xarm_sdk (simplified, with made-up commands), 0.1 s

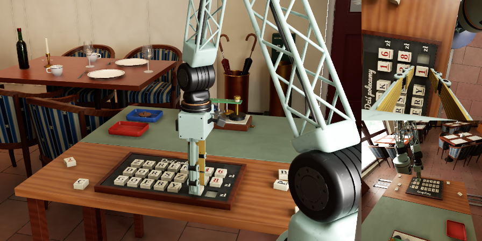R 415 -350 51, 0 0 -100, 0 100 0, 56. Base. Camera 79 854 690, 29 -90 -33, -95 -30 -2
arm.set_servo_cartesian([414.9, -350.1, 51.4, 179.9, -0.1, -179.8])
arm.set_gripper_position(270)
base.move(0.0, 0.0, 0.0)

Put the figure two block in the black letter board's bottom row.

arm.set_servo_cartesian([425.6, -351.9, 65.1, 179.9, 0.0, -179.0])
